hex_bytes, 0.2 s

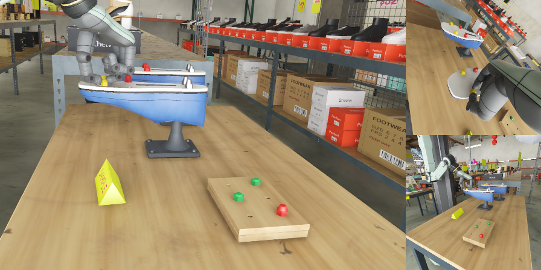R -196 139 775, -1 100 0, 64 1 77, 4, tips 22 39 128, 24 71 130, 8 53 88, -14 48 79. Base. Camera 297, 2 29 96, 100 -6 0

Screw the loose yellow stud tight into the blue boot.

7F57EA8017F67FDB52FEB80A8137FD8077EE8078008017E48008017E4800800800
